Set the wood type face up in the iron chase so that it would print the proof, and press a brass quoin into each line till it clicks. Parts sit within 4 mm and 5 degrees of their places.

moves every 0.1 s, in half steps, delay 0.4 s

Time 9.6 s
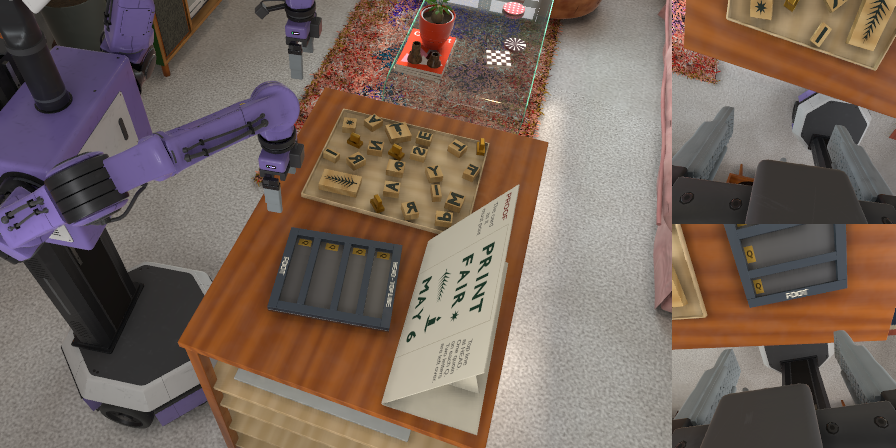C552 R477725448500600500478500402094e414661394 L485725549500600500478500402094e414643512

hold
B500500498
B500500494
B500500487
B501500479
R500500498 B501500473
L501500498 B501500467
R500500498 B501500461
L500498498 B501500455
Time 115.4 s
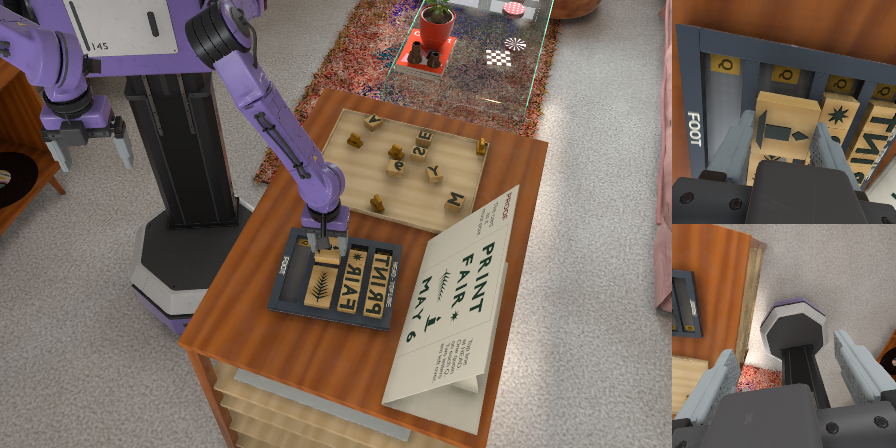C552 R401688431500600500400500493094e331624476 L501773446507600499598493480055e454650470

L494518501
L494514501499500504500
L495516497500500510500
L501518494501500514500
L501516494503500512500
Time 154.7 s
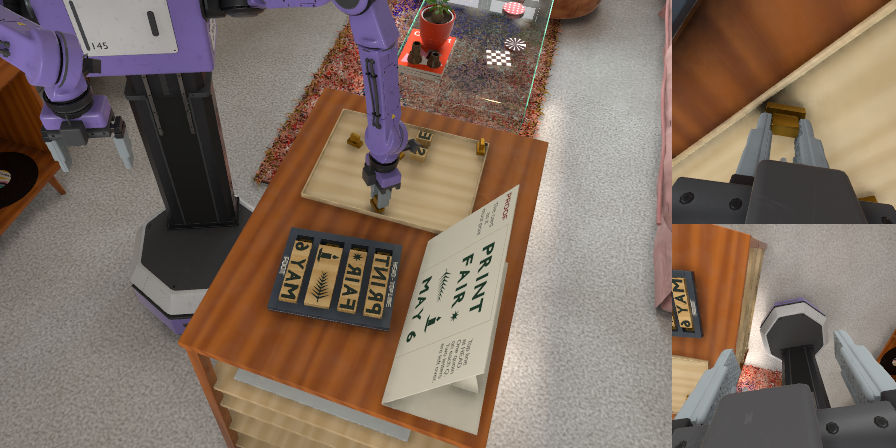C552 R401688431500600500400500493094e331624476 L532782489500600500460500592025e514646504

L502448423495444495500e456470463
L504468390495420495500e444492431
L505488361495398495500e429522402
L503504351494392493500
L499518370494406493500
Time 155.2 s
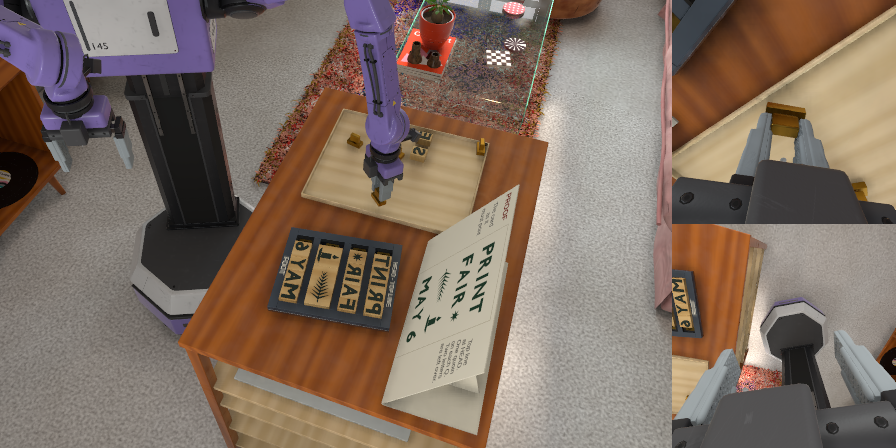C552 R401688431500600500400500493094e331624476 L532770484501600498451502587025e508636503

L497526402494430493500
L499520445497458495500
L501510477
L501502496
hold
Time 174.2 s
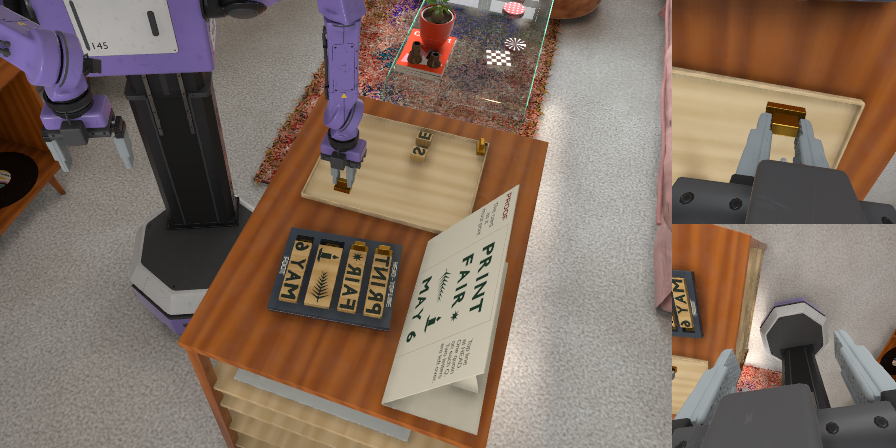C552 R401688431500600500400500493094e331624476 L508767484503600500405503532025e497630496

L494520456
hold
hold
L500498500
hold
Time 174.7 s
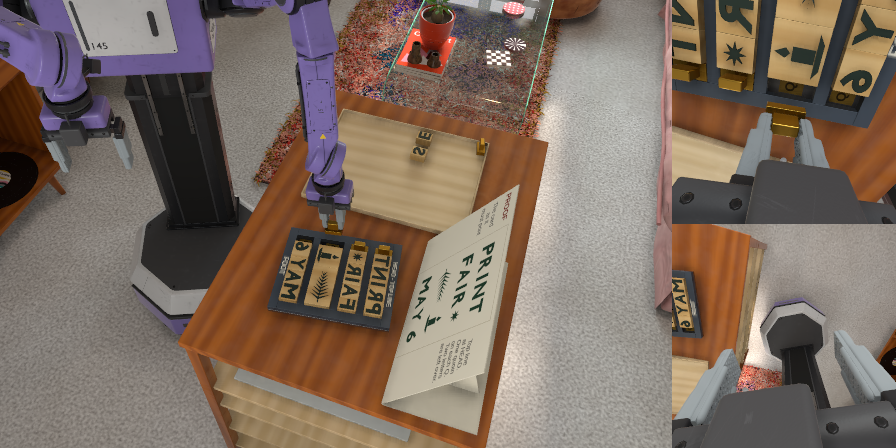C552 R401688431500600500400500493094e331624476 L504770460509600499403509521025e488636485

L500500500
L500512500
L500524502
L498528500
L494524499
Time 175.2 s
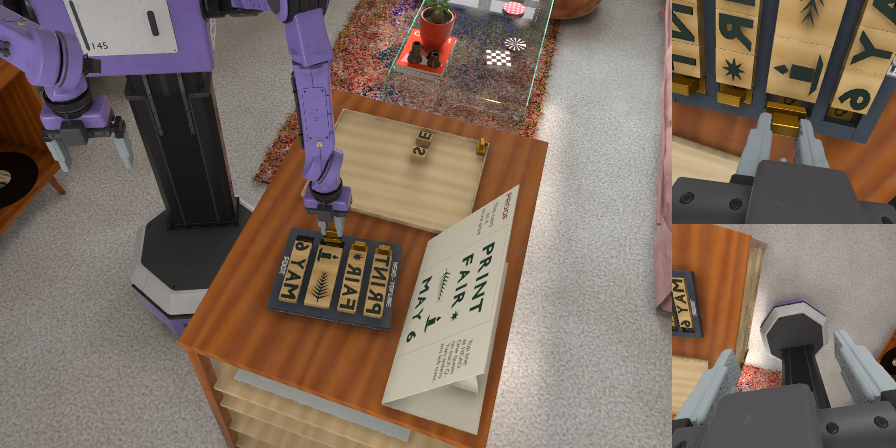C552 R401688431500600500400500493094e331624476 L503772458510599498403510520025e487637483

L493516498
L494512499499500504500
L498514500501500512500
L503518503503500520500
L507522502504500517500
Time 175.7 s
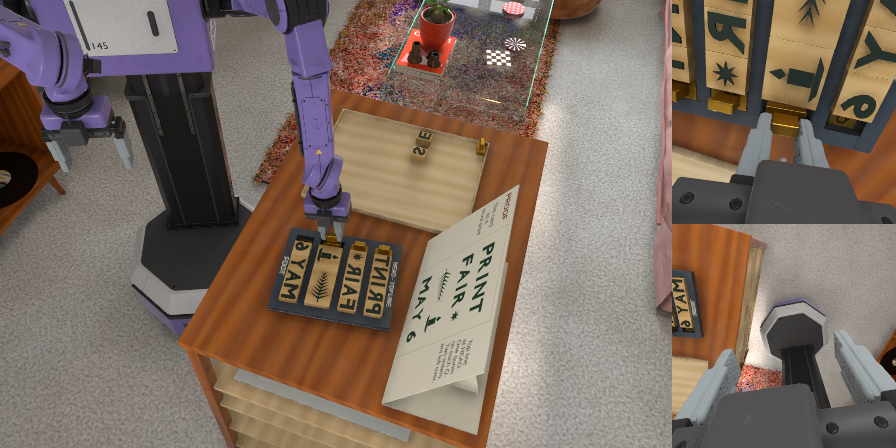C552 R401688431500600500400500493094e331624476 L502777457510599498403510520025e486642481

L507522502
L500518500
L500520502
hold
L500520502
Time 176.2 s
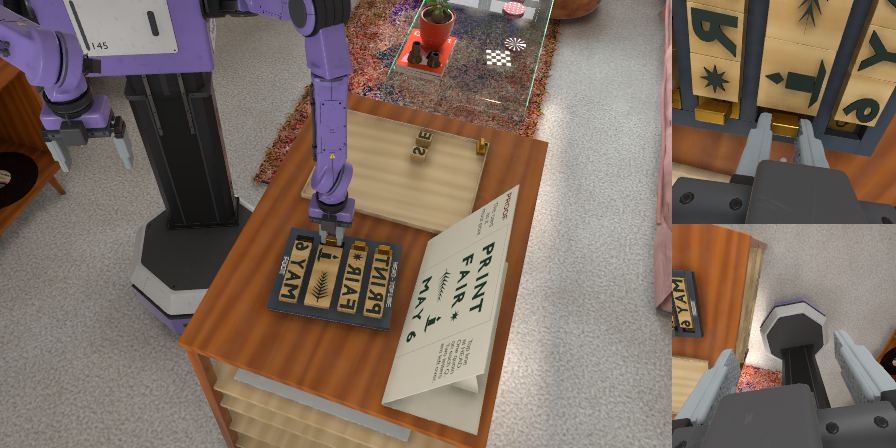C552 R401688431500600500400500493094e331624476 L503780457500600500402500520025e496646485

hold
hold
hold
L500504502
L500494502
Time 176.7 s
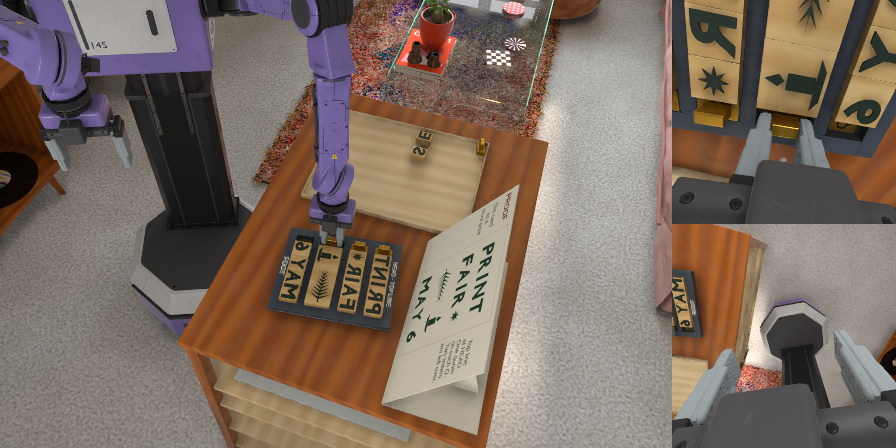C552 R401688431500600500400500493094e331624476 L503781457500600499402500520026e498647486

hold
L500492500
hold
hold
hold
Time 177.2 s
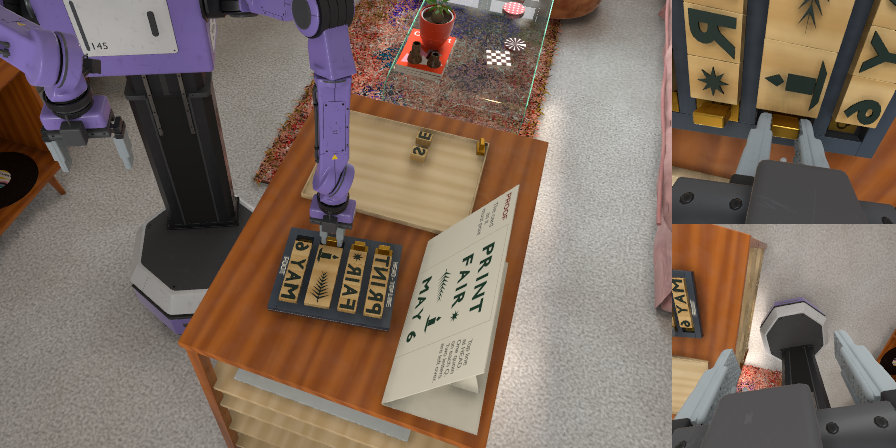C552 R401688431500600500400500493094e331624476 L503781457500600500402500520025e498647486

L500494500500500500510
L500494500500500500509
hold
L499498502
L500498502
L500482500
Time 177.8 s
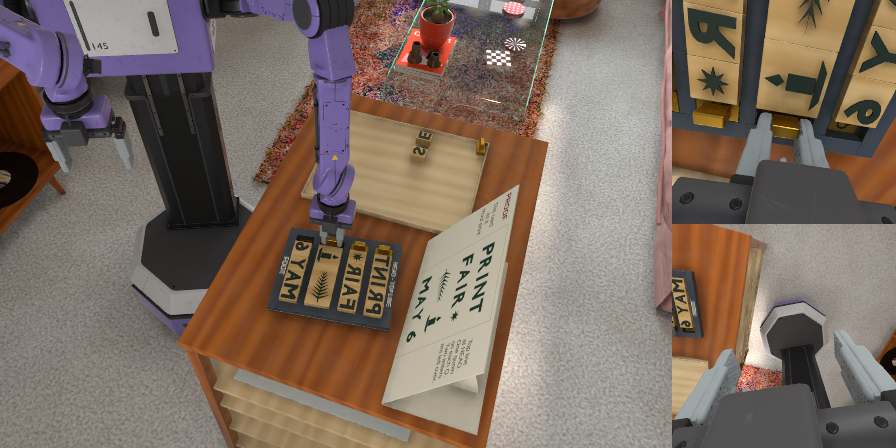C552 R401688431500600500400500493094e331624476 L503780457500600500402500520035e498646486

L500464502500498500500
L509452510500494500500
L522454521500488500504
L545466541500480500500e527470545
L568478558500470500500e540480554
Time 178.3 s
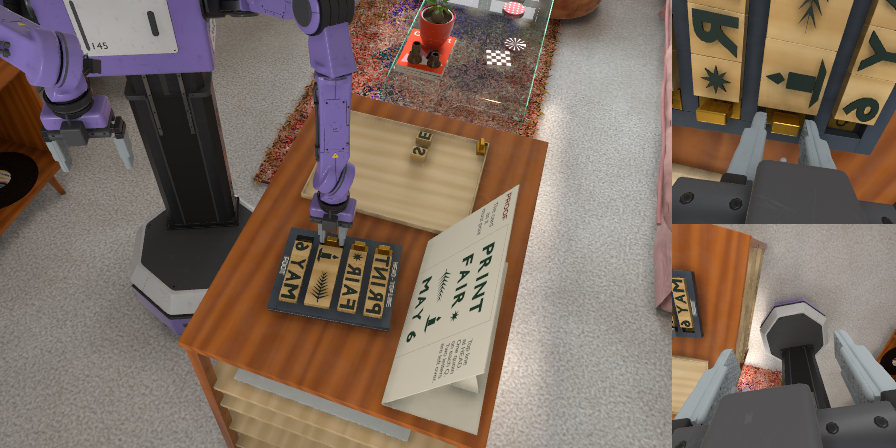C552 R401688431500600500400500493094e331624476 L503778457500600500402500520034e498644487

L593490578500458500500e553490565
L609496593502450500500e557496575
L619500601502446500500e559504580
L620500605502444500500
L622500606500444500500
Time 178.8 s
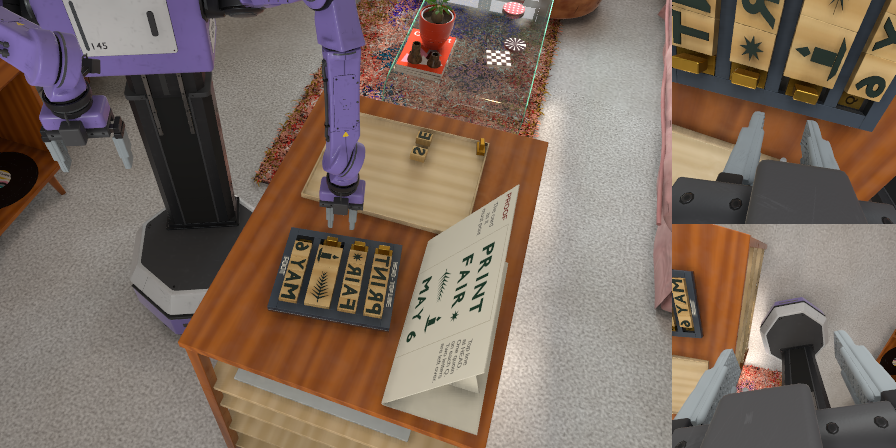C552 R401688431500600500400500493094e331624476 L510770463500600499400500509038e502638495

L622500606500444500500
L622500606500444498500
L622500604501444498500
L621502607502444500500e527530553
L620500605502444500500e523536536
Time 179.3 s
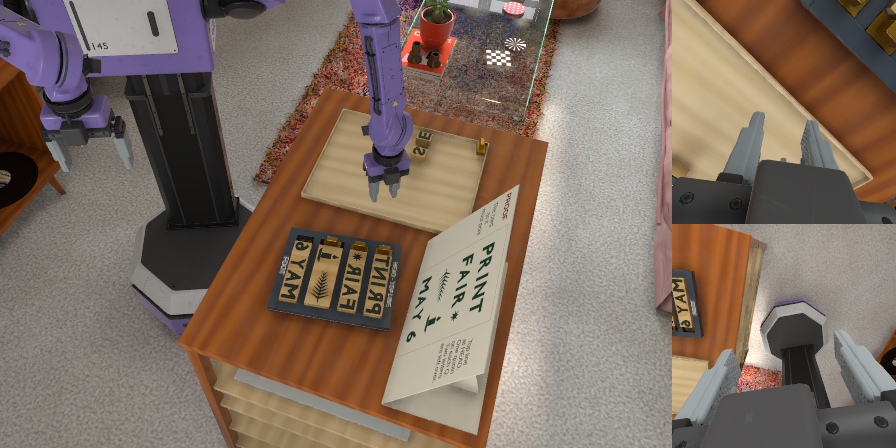C552 R401688431500600500400500493094e331624476 L538770487500600500406499465038e517639517

L622500606500444500500e520542522
L624498604500444498500
L624498604500446498500
L622500602501446498500e525580533
L614500598501448498500e520588532
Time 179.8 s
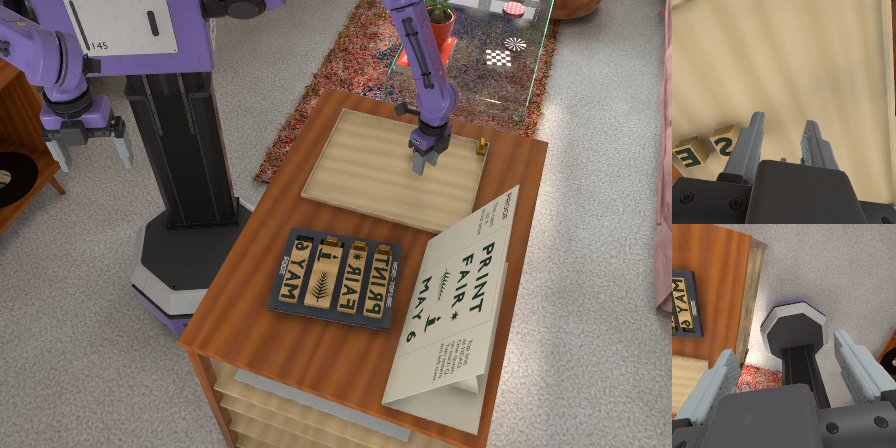C552 R401688431500600500400500493094e331624476 L563770508499600500427500432038e522644528

L603500586500452498500
L580498567500462498500
L558500552500474498500
L532500531501484498500
hold
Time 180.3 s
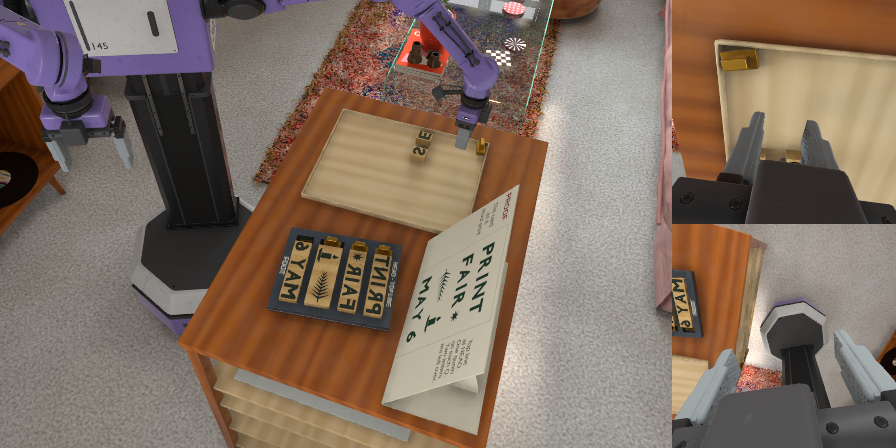C552 R401688431500600500400500493094e331624476 L592770532499600500465500406038e528664536

hold
L502498500
hold
hold
hold
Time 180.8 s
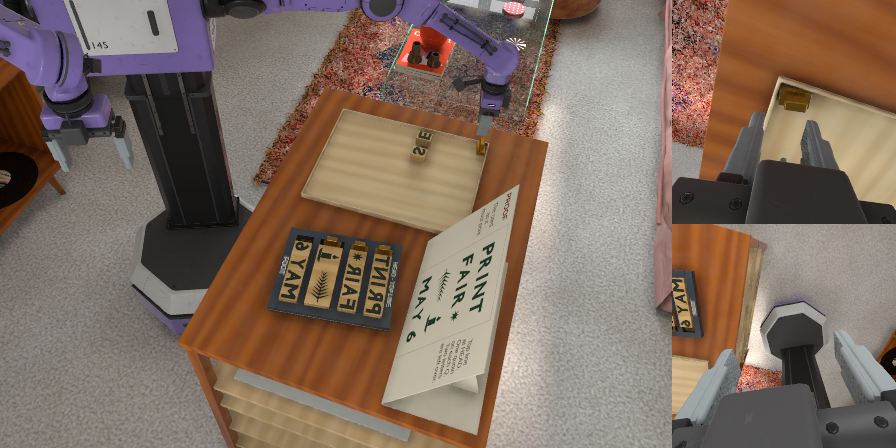C552 R401688431500600500400500493094e331624476 L602770541500600500481500402038e528675542

R500504500e500506500 Le501500498
R500512500e500514500 Le500498492
R500522500e500524500 Le501498487
R498530500e500532500 Le500498484
R498538500e500538500 Le500500482
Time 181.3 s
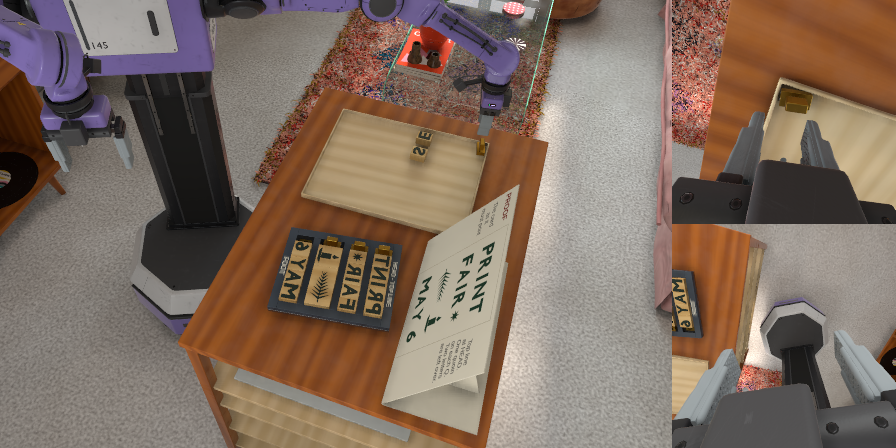C552 R401688431500600500400500493094e331624476 L602770541500600500480500402038e528675542

R498542500e500544500 Le499504480
R500546500e500546500 Le498506482
R500546500e500546500 L498498500e496508484
R500544500e500544500 Le497510486
R500538500e500540500 Le495510489
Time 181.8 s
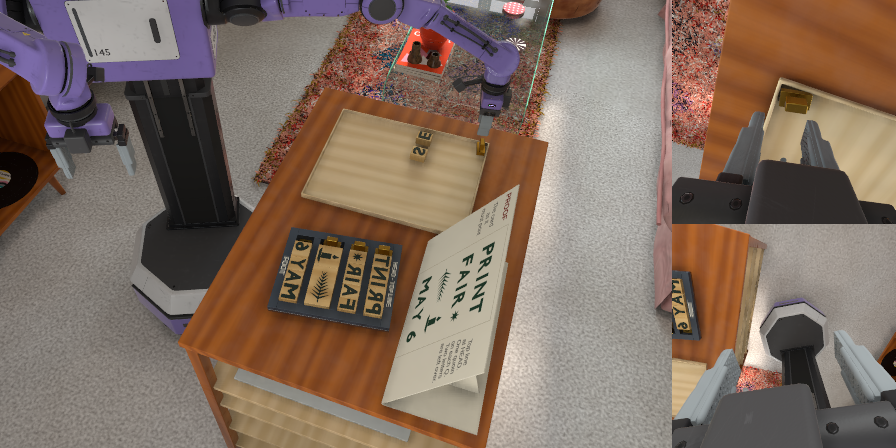C552 R401693431500600500400500493094e331629476 L602770541501600500480500402038e528674539

R498532500e500534500 Le498510492
R500524500e500524500 L500500500
Re500514500
R500506500
hold
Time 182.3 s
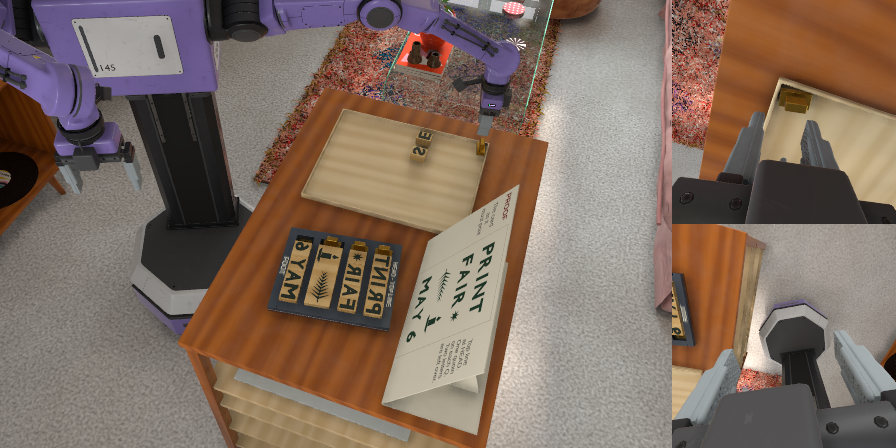C552 R401704431500600500400500493094e331640476 L602770541501600500480500402038e527676536

hold
L499510486500498500500
L496522476500494500500
L497538478
L499546488
L500548498
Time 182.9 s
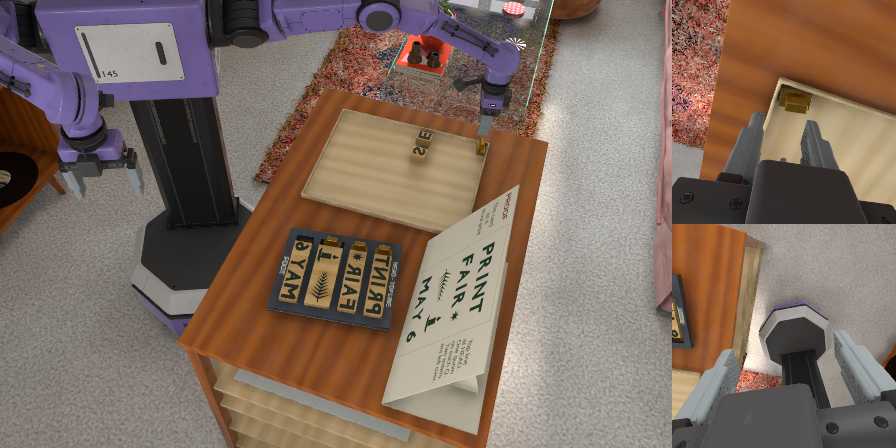C552 R401706431500600500400500493094e331642476 L602770541500600500480500402038e527677535

L500542500
L500532500
L500518500
L500508500
L500502500500500500462
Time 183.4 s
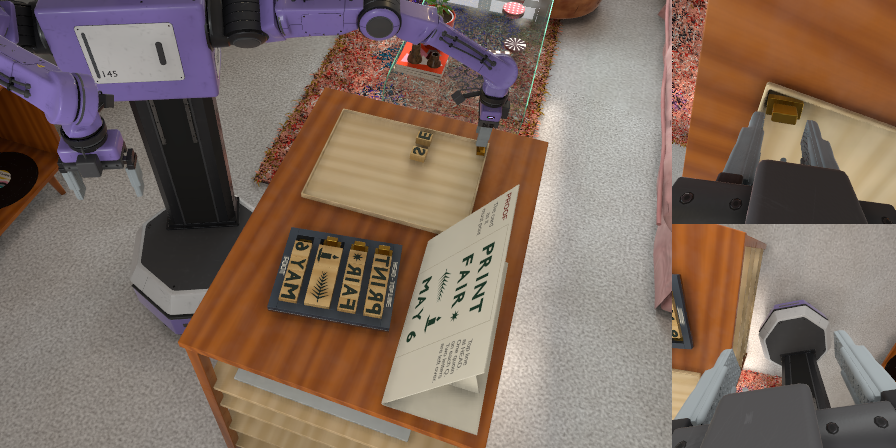C552 R401706431500600500400500493094e331642476 L602778537500600500483500401038e528684537

hold
hold
hold
L500496500
L500474500
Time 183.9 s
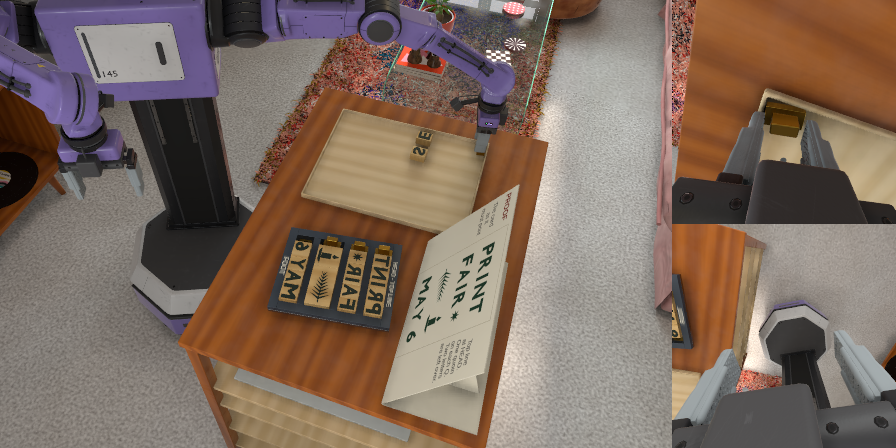C552 R401706431500600500400500493094e331642476 L602782537500600500483500401030e528686538

L498446499
L487428491500504500500
L471430480500510500500
L446446466500522500500
L422464449500532500500
L393480431500542502500
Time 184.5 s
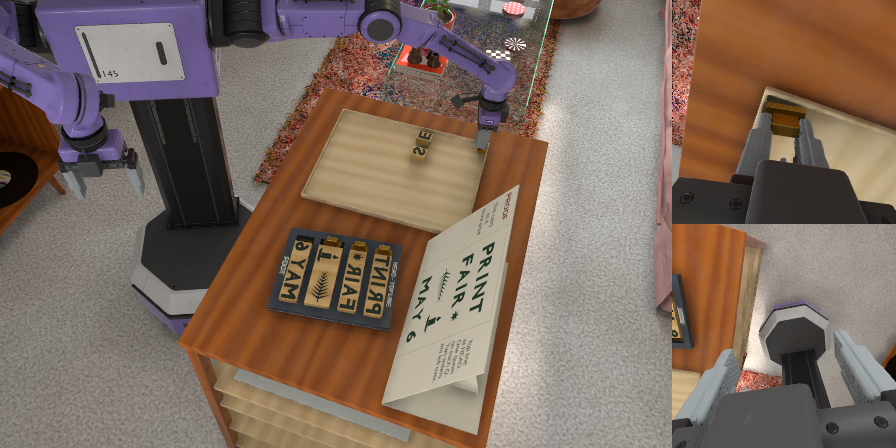C552 R402706431500600500400500493094e331642476 L602777537500600500483500401025e527679535

L370492414500550502500
L358496405500556502500
L355498401500558502500
L355498401500558502500
L355500401500558502500
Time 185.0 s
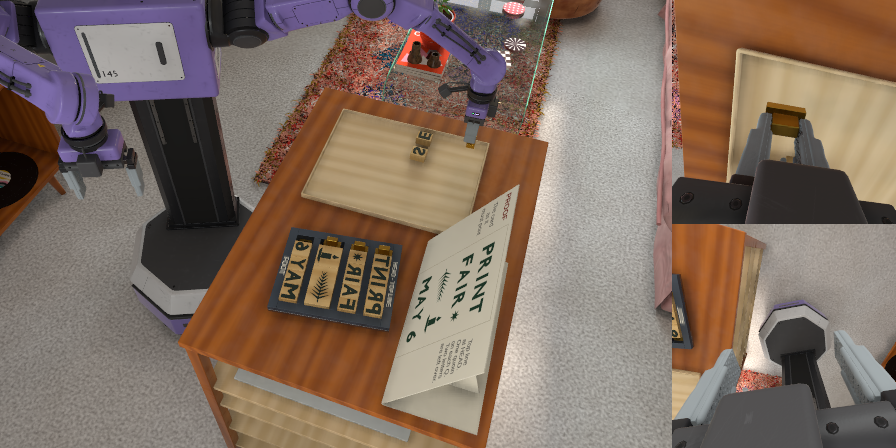C552 R402706431500600500400500493094e331642476 L587767527501600500463500407025e519657525

L355500403500560502500
L355500401500560502500
L355500401499560502500
L355500401499558502500
L355500403499558504500
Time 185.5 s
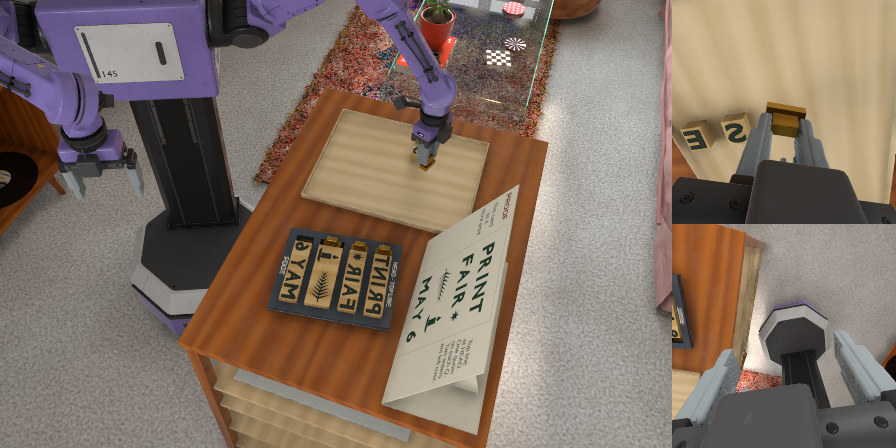C552 R401706431500600500400500493094e331642476 L555767506501600500427501432025e506643515

L355500403498558507500
L353500402498558509500
L355500403498558511500
L363504410498554511500
L375510419498548511500
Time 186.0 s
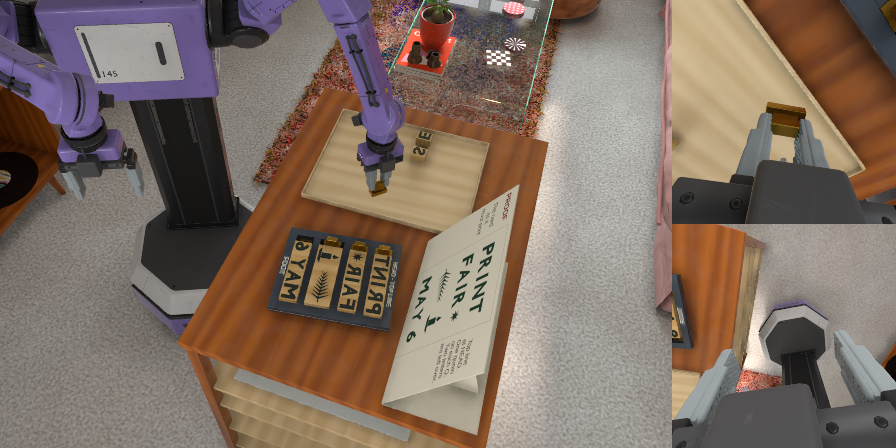C552 R401706431500600500400500493094e331642476 L524767485500600500405500470025e492637505

L400520436498538511500
L427526452500528510500
L458522471500516508500
L482510486499508504500
L495502495
